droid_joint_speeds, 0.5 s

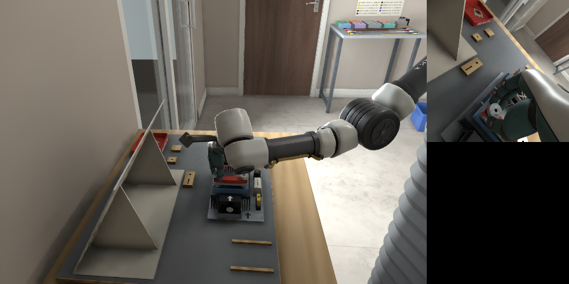R joints 45 -5 47 -41 -94 92, 584 -288 953, 0 0 -100, -1 -100 0, 16, tips 14 31 124, 24 62 125, 6 61 124, -10 42 57, -22 42 51. Torso joints 453. Base. Camera 728 378 1466, -17 -84 -52, -98 21 -2

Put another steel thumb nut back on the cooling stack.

[-0.18, 0.01, 0.34, 0.03, 0.16, -0.47, 0.78, -0.007, -0.033, 0.008, 0.003, 0.019, 0.004, -0.001, 0.016, 0.004, 0.000, 0.000, 0.000, -0.001, 0.000, 0.002, 0.000, 0.000, 0.000, 0.000]
